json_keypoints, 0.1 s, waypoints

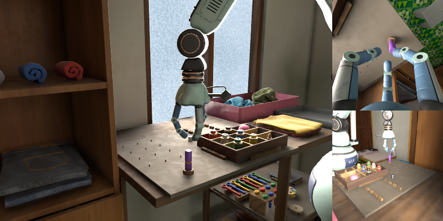R 370 102 127, 1 -1 -100, 11 99 -1, 26, tips 0 -23 146, 17 10 146, -17 10 146. Base. Camera 1 731 366, 57 -79 -23, -81 -59 -2
{"arm": {"points": [368.8, 103.1, 247.4, 367.9, 79.0, 127.6, 372.9, 124.8, 127.2], "thumb": [0.0, -23.1, 146.2], "index": [17.1, 10.3, 145.8], "middle": [-17.2, 10.3, 145.9]}, "base": [0.0, 0.0, 0.000]}

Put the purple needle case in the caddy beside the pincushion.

{"arm": {"points": [370.7, 119.8, 234.9, 369.2, 95.7, 114.8, 374.2, 144.4, 115.0], "thumb": [0.0, -22.7, 146.3], "index": [19.4, 11.5, 146.8], "middle": [-19.7, 11.7, 146.5]}}
